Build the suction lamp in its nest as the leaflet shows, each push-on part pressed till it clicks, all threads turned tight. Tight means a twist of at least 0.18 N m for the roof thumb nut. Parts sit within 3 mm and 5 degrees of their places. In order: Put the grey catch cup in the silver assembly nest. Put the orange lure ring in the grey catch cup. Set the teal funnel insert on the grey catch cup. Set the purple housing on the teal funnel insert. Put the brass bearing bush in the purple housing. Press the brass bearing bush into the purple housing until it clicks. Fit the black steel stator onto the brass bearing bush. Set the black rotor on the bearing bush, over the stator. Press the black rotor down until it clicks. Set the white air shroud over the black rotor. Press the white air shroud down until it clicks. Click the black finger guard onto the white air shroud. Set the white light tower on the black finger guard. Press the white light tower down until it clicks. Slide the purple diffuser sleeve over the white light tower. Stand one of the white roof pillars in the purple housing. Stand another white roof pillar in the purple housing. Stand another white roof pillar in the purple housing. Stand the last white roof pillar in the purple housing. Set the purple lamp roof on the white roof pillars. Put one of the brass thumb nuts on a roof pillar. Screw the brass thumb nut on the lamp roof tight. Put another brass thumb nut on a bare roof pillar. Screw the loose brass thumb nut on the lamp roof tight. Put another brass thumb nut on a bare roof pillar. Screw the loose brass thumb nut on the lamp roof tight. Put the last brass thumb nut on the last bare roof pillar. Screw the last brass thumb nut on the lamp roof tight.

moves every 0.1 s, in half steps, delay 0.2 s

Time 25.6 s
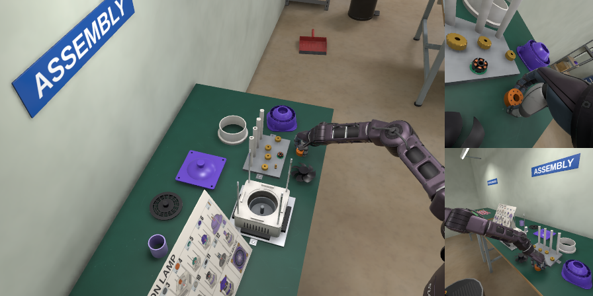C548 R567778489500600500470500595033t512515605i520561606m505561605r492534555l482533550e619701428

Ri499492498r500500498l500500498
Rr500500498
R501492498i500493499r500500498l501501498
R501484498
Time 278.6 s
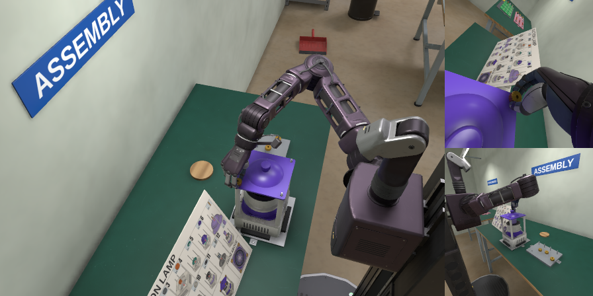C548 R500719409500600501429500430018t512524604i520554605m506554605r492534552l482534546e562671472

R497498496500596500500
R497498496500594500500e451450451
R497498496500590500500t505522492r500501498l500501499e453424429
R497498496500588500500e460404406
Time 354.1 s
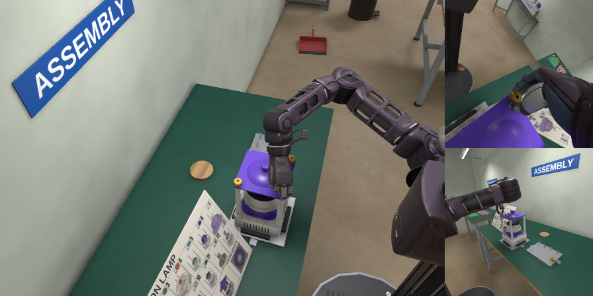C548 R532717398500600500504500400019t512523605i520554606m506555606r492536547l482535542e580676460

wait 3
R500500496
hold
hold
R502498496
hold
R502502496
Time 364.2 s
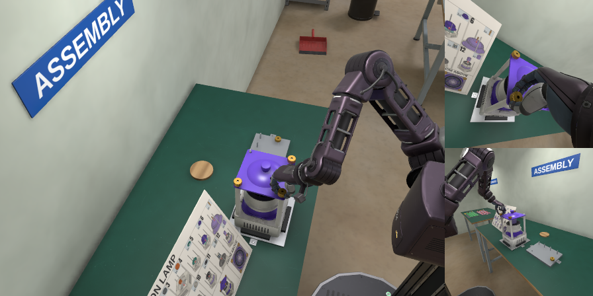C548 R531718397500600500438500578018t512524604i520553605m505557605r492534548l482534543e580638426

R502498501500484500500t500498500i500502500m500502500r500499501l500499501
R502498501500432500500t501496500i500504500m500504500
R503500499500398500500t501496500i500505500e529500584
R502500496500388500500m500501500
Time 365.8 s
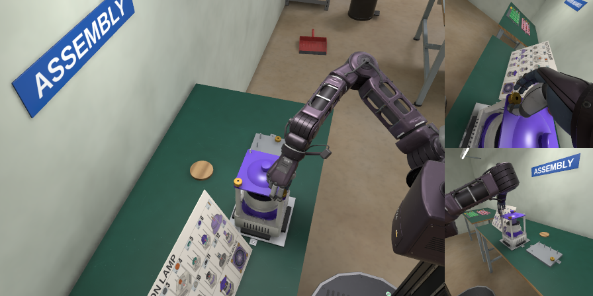C548 R531718397500600500443500418031t513518604i520560605m505561605r492533555l482533550e589669464

R503500495500444500500i500496500m500496500
R502500496500482500500i500496500m500496500
Ri500496500m500496500
Ri500496500m500496500
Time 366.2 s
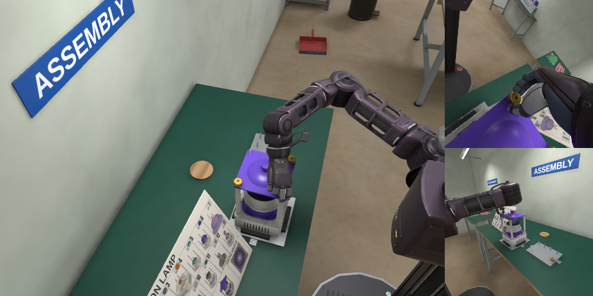C548 R531718397501600500503500400026t513518604i520556605m505556605r492533555l482533550e580680461

Ri500495500m500496500
Rt500503500i499499500m501500500
R501500498502510501500t500509499i499497499m500498499r500501499l500500499
R500500500502550501500t501515497i498495498m500495498r500500497l500500498e532476521
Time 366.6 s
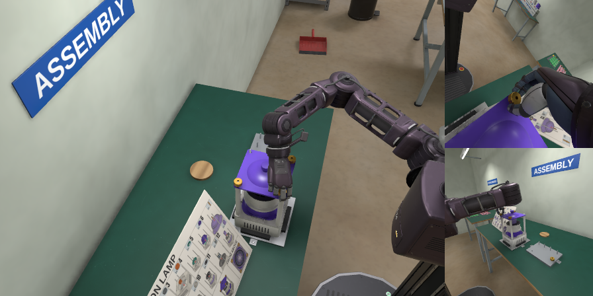C548 R531718397501600500504500400022t513518604i521552606m505552605r492533555l482533550e579680460

R501500498502590501500t501515496i499493497m499494497
R502498496499600502500t502515496i498490497m500491497l500500498
R500498496499596502500r500500498l501500498e541426498
R500498496500592500500r500500498
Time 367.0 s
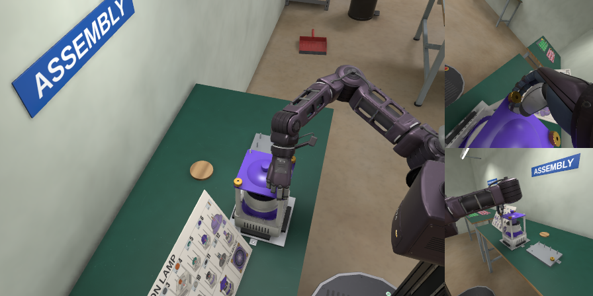C548 R531719397500600501469501405018t512521604i520552605m505552605r492534553l482533548e585675464

R502498496500590500500r500500498l500500498e515422470
R502498496500590500500
R502498496500598500500t505515496i499492497r500500498l500500498e480456456
R500500496502604501500
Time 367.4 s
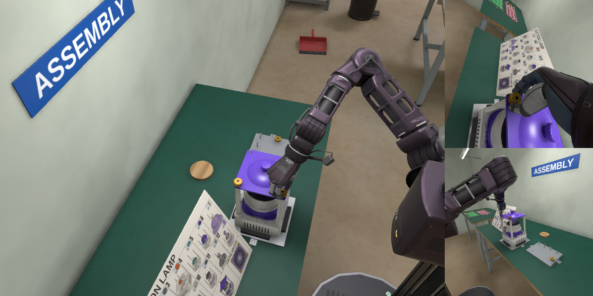C548 R531719397501600500416501446018t511520604i520551605m506551605r492533551l483533546e591659461

R500498496502608501500e454458423
R501498494502610501500t504516496r499501499l500501499e462432389
R499498493502612501500e470428368
R500498496504602502500t503511498i499495499m499495498e476448380
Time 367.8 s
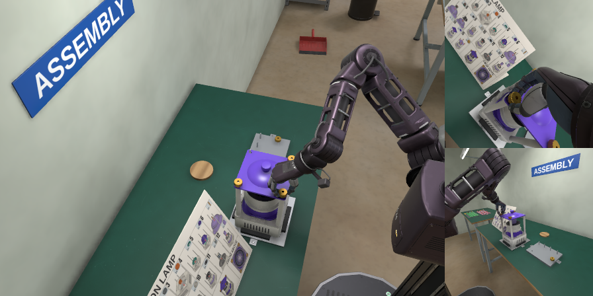C548 R531719398501600499402501519018t511520604i520551605m506551605r492533549l482533544e585650449

R500498496502562501500t501503499i500498499m500498499r501499500l500499500
R499498497502512501500t500499500i500501500m500501500
R499500497501454498500t500497500i500503500m500503500e518500531
R500498496501410498500t501495500i500507500m500506500r500500501l500500501
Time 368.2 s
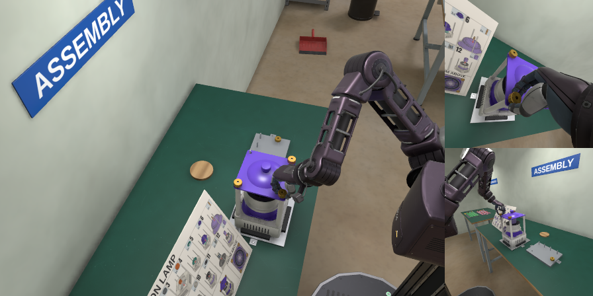C548 R531718397500600500435500576019t511520604i520551606m505552606r492534548l482534543e580639428

R502498496500392500500t501495500i500509500m500510499r499500503l500500503
R504500497500390500500t501499500l501499503e542534595
R504502497500396500500t501502500m500504500r499501504l500500504
R502500496500400500500m500500501l500500503
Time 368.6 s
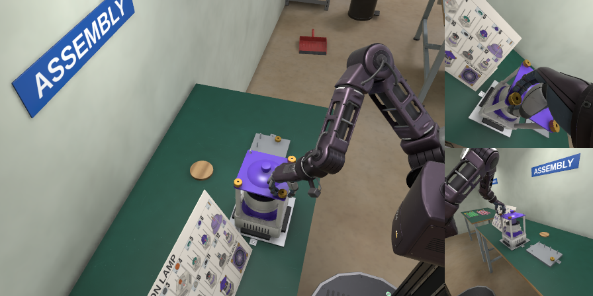C548 R531718397500600500405500532030t512515604i521558605m506558605r492533550l482533545e585642441

R499500497500408500500m500499500r500501503
R499498497499410502500r500500502l500500502e507570557
R499498497500412500500t500501500e487606561
R500500500500406500500r500500501e471628548
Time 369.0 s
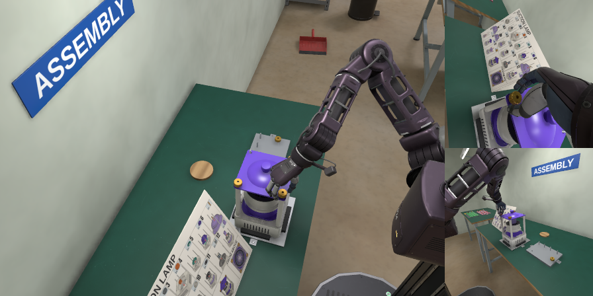C548 R531718397501600501409501459032t512517604i520561605m506562605r491534554l482533549e592650455

R500502500500400500500t500505500i499495500m500496500
R503502499500392500500
R503500495500396500500t500504500i500495500m500496500
R503500495500434500500t500504500i500495500m500496500
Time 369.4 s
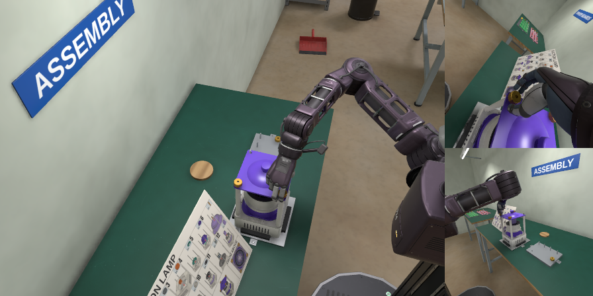C548 R531718398500600500456501410030t512518604i520560605m506561605r492534555l482533550e587673465

R502500496499476502500t500499500i500495500m500496500
Ri500494500m500496500
Ri500500499m500495500
R501500498503508499500t501506499i499497499m500499499
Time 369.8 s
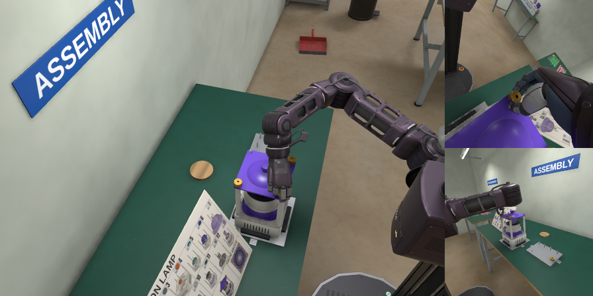C548 R531718397500600500504500400021t512521605i520555606m506555605r492534555l482533550e579680461

R500500500503546499500t501512498i499494498m499497498r500500498l501500498
R500500500502588501500t501515497i499492498m499496498
R501498498499602502500t501510498i499493498r500500497e552446522
R500498496499600502500t502511497i498491497m500495498l501500498e543424504
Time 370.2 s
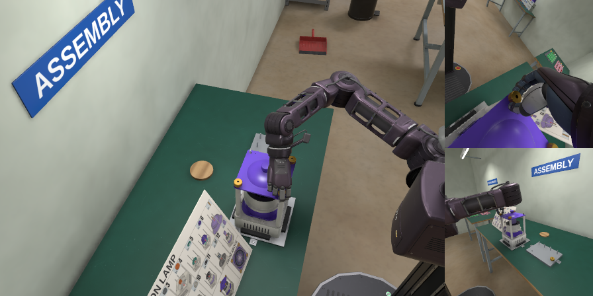C548 R531719397500600501490501401020t512522604i520554606m505554605r492534555l482533550e582679462

R500498496500596500500t503512496m500494497r500500498
R500498496500596500500t503514496i498491497r500500498l500500498e514426473
R500498496500596500500m500494498r500500498l500500498e498428459
R499498497499600502500r500500498
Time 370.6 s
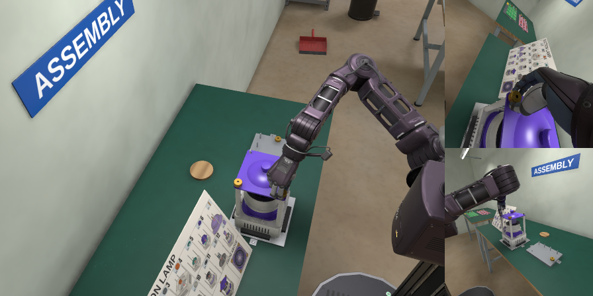C548 R531719397500600501426501433018t512523604i520554605m505553605r492534552l483533547e590665464

R497498496499606502500m500495498r500500498l500500498e467448436
R497498496500610500500
R497498496500612500500e463430387
R497498496502612501500i499492498r500501499l500501499e472426369
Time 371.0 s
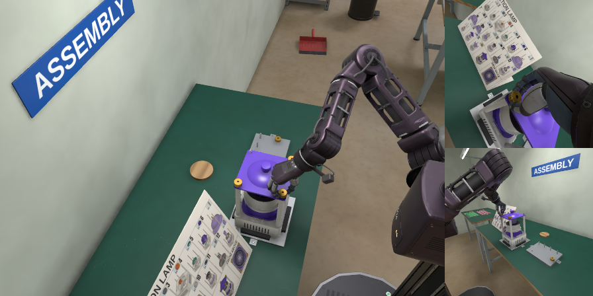C548 R531719397500600500400500500018t511522604i520553605m505553605r492534550l482533545e587653453

R499498497503600499500t502510498i500495499m500497499e478450384
R499498497503558499500t501503500i500499500m500499500r500499500l500500501
R498498499500506500500t501499500i500502500m500501500r500499501l500499501
R498498499500448500500t501497500i499504500m500503500
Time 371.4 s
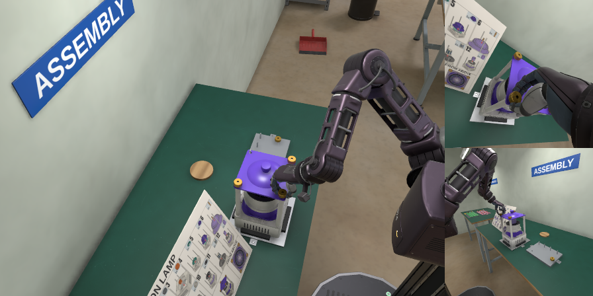C548 R531719397500600500430500571018t510522604i520553605m505553604r492534548l482534544e580640430

R499500497500408500500t502496500i500507500m500506500e531512576
R502500496500392500500t502497500i500506500m500506500r500500502l500500501
R504500497501390498500t502498500r500501504l500501503
R502500496501396498500t501500500e539540582
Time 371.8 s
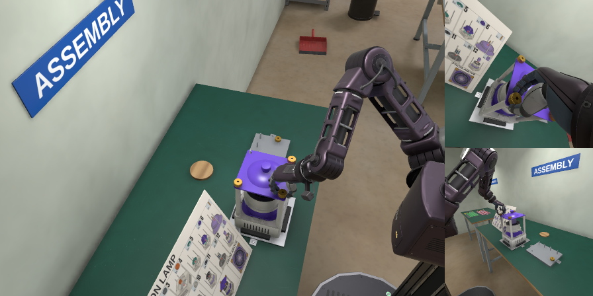C548 R531718397500600500413500549026t511518605i519557605m505557605r492533549l482533545e583641436

R502500496498400499500i500501500r500500503l501500503
R500500496498406499500r500500503l501499503
R499500497499412502500r500500502e503572555
R499498497499412502500e487610561
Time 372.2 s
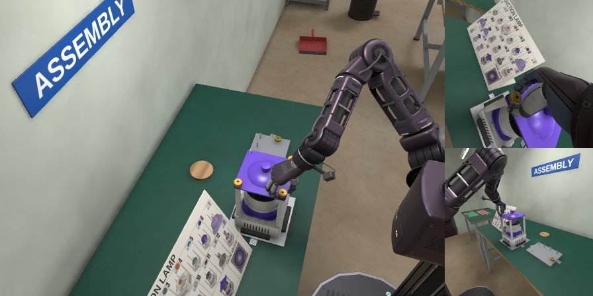C548 R531719397501600501404501473031t512517605i520561605m505560605r492534553l482533548e591649453

R500500500500406500500e471630548
R502502501500398500500t500506500i500495500m500496501
R501502498500392500500
R503498495500400500500t500505500i500495500m500496500
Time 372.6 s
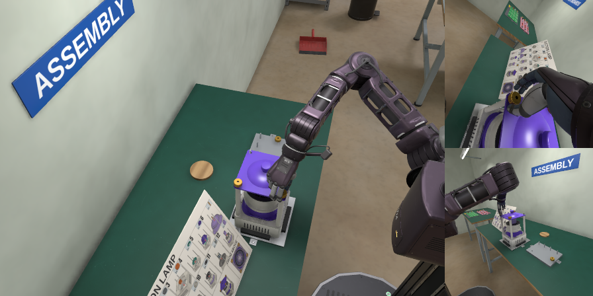C548 R531718397500600500441501419031t512517605i520561605m505561605r492534555l482532550e589669464

R503498495499438502500t500505500i500494500m500494500
R502500496499478502500t500500499i500495500
Rm500495500
Rt500506499m500498499
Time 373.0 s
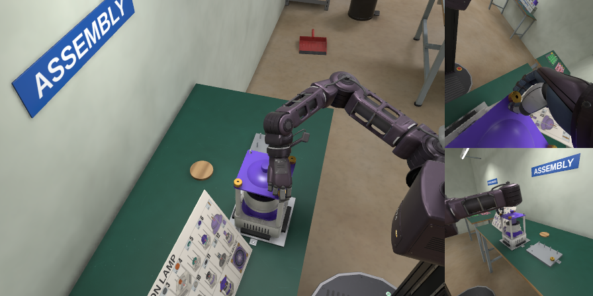C548 R531718397500600500502499400022t513521605i520555606m505555605r492534555l482532550e580681461

R501500498503512499500t501513498i499495499m500496498r500500498l500501499
R500500500503552499500t502518496i499493498m500494497l500500498
R501500498502590501500i499492497r500500497e549458527
R501500498499602502500m500493497l501500498
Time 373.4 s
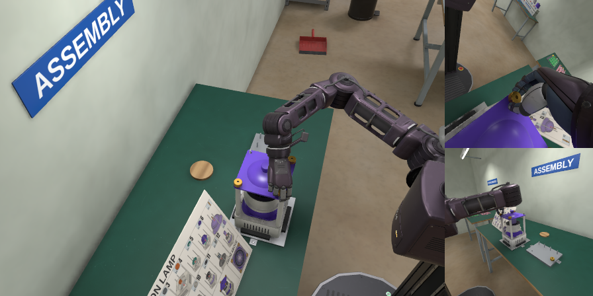C548 R531718397500600500501500400020t512521605i520554606m505553606r492534555l482533550e580680461

R500500496499600502500r500500498l501500498e541428503
R500500496500596500500r500500498
R500500496500594500500m499493497r500500498l500500498
R499500497500598500500
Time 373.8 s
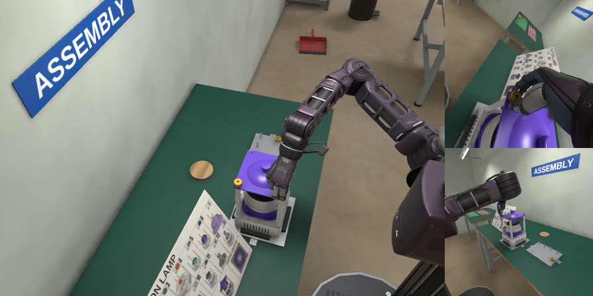C548 R531719397500600500437500422018t512523605i521553605m506553605r492534552l483533547e589669465

R499500497500604500500t503516495r500500498l500500498
R497500496500612500500
R497500496500614500500e458432405
R497500496502612501500r499501499l500501499e471404371
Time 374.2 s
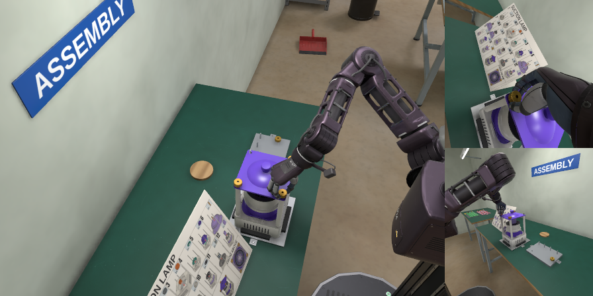C548 R531719397501600500401501483018t512523605i521553605m505553605r492534550l483533545e588657458

R498498499502614501500e475420364
R498498499502592501500t502509498i499496499m500497499r500500499e480456393
R498500499502548501500t500501500i500499500m500499500r501499500l500499500
R498500499500494500500t500498500i500502500m500502500r501499501
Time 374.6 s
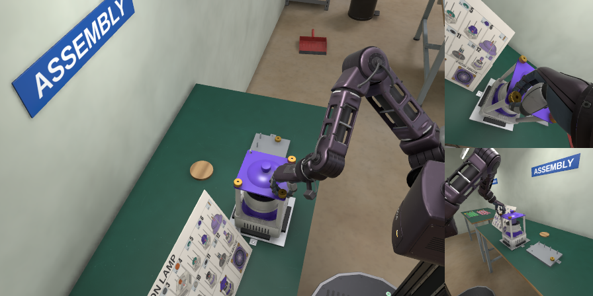C548 R531719397500600500421500562018t511522605i520553605m505553605r492534548l482534544e581642434

R498500499501440498500t501497500i500505500m500504500
R499500497501404498500t502496500i500508500m500507500r500500501l500500501e534516580
R502500496500390500500r499500502l500501503
R504500497498390499500t501499500r499501504l500500503e544536594
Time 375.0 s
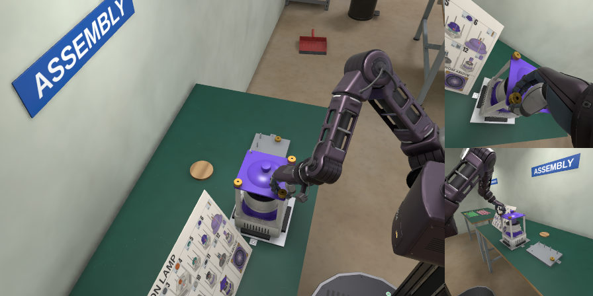C548 R531719397500600500421500562024t511519605i520555605m505555605r493533549l482533544e581640432

R504500497498396499500r499500503
R502500496500402500500t500501500r500500502l500500501
R500498496500408500500r500500502l500500501
R499498497499414502500l500500501e500580558
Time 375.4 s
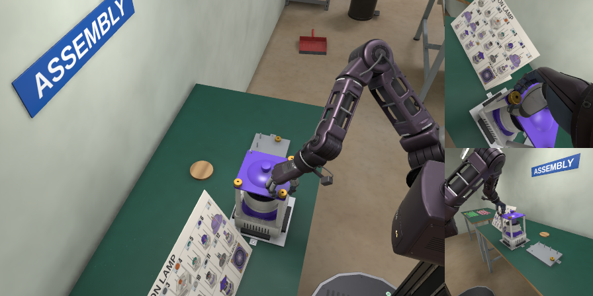C548 R531719397501600500401501487032t512516605i520561605m505561605r492534552l482533547e590647451

R499498497499410502500r500500502l500500501e483618561
R499502502500404500500l501500501e469630543
R502502501501396498500t500506500i500495500m500495500r500500501l501500502
R503500499500392500500
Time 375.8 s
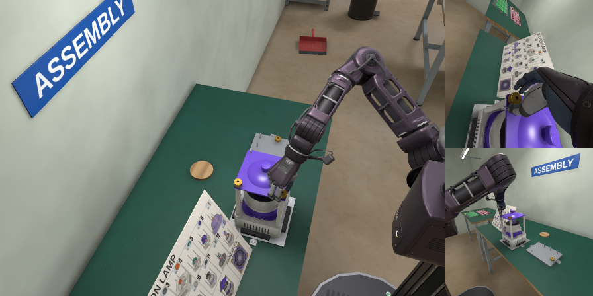C548 R531718397500600500430500429031t512517605i520561605m505561605r492534554l482533548e590663463

R503498495499404502500t500506500i500495500m500495500
R503500495499448502500t500505500i499495500m500495500
R502500496500484500500t500500499i500495500m500495500
Ri500499500m500497500
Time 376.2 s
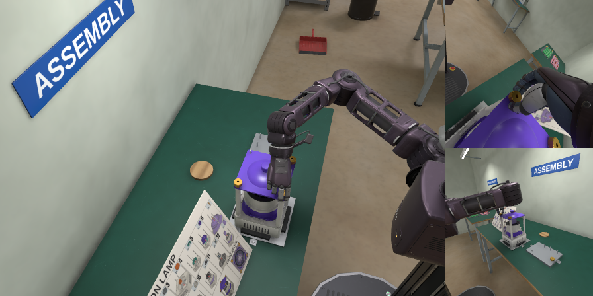C548 R531719397500600500497500400022t513522605i520556605m505556605r492534555l482533550e580680462

Rt501508498i499497499m500498499
R501500498502518501500t501515496i499495498m500496497r500500498l500500498
R501500498502560501500t502519495i499493498m500494497e536474523
R501500498502594501500r500500497
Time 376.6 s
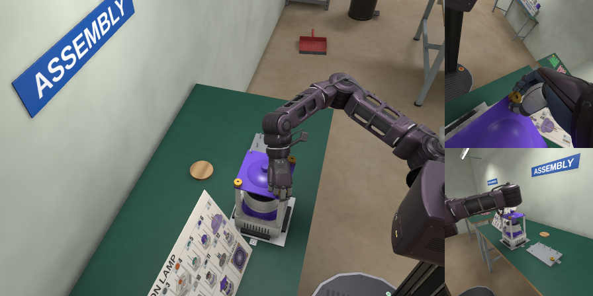C548 R531719397500600499504499400020t513521604i520554606m505554606r492534555l482533550e579681461

R500498496500602500500t502516496i499492498l501500498
R500498496500598500500r500500498e538424499
R500500496500596500500m500493497r500500498l501501498
R500500496500594500500
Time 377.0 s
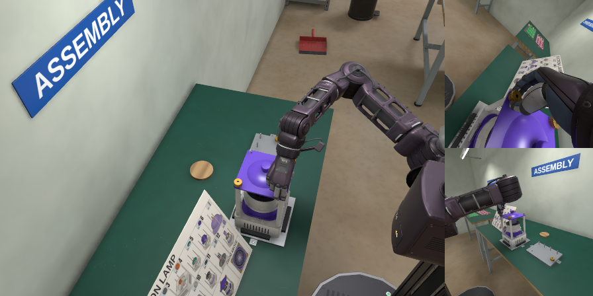C548 R531719397500600501449501414018t512524604i521554605m505554605r492534552l482533547e588673465

R500500496500598500500r500500498l500500498
R497500496500606500500
R497500496499612502500t504516495r500500498l500500498
R497500496502614501500e458432401
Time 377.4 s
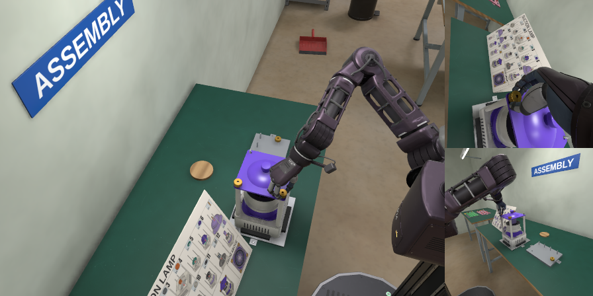C548 R531719397501600500405501468018t511523605i521554605m505554605r492534550l483534545e589659459

R497500496503614499500e471402362
R496498498503612499500i498494498m500494498r500501499e481412351
R496498498502584501500t502508498i499497499m500497499
R496498498502538501500t499500500i500501500m500501500r500500501
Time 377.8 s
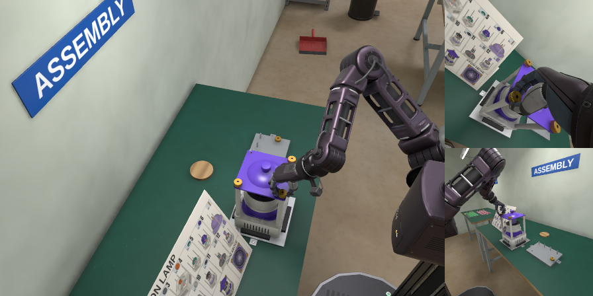C548 R531719397501600500412501547018t511523605i521553605m505553605r492533549l482533544e582644439

R497500501500482500500t500498500i501502500m500502500r500499501e507498508
R498500499500430500500t501497500i501505500m500504500
R502500496501400498500t502496500i500507500m500506500r500500502l500500501
R502500496501388498500t502497499r500500503l500499504e540530599
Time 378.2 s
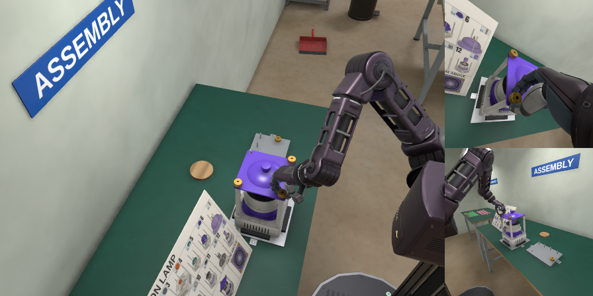C548 R531719397500600500430500571022t510520605i520554605m505555605r492534549l482533543e581638428

R501500498500390500500t501499500
R502500496498396499500r499501504
R502500496498402499500
R500498496499410502500r500500503l500500501e512562560
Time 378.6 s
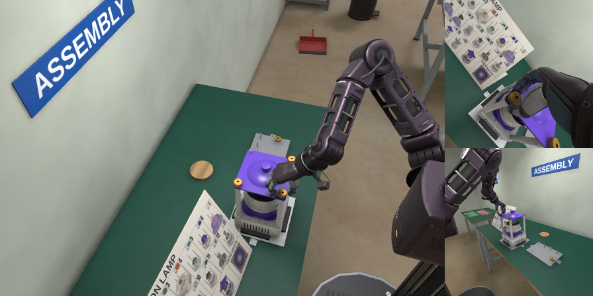C548 R531719397500600501400500503032t512516604i520561605m505560605r492533551l482533547e589644446

R497498496499412502500l500500501e494596564
R498500499500410500500r500500501l500500501e479624559
R502502501500402500500l500500501e469620536
R502502501500396500500t500506500i499495500m500496500l500500502
